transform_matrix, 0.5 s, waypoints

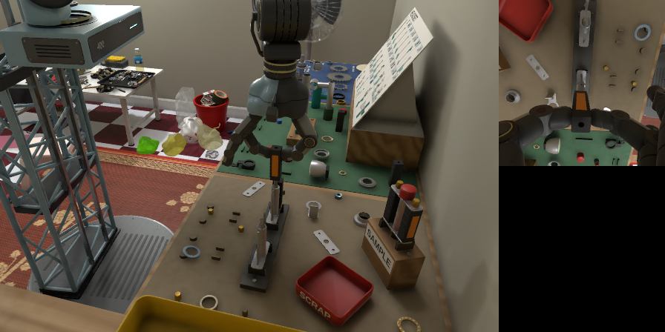R 610 -247 956, 0 0 -100, -99 12 0, 18, tips 0 -23 158, 30 95 176, 0 18 160, -30 102 174. Base. Camera 634 -916 1359, -10 84 -54, 99 12 0
matrix: -0.124 -0.992 -0.003 0.610 -0.992 0.124 0.003 -0.247 -0.003 0.003 -1.000 0.956; gripper: 0.018; thumb: 0.000 -0.023 0.158; index: 0.030 0.095 0.176; middle: 0.000 0.018 0.160; ring: -0.030 0.102 0.174
base: 0.000 0.000 0.000

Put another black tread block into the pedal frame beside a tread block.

matrix: -0.117 -0.993 -0.018 0.607 -0.993 0.117 0.011 -0.261 -0.009 0.019 -1.000 0.944; gripper: 0.003; thumb: 0.000 -0.018 0.156; middle: 0.000 0.011 0.156; ring: -0.030 0.108 0.170
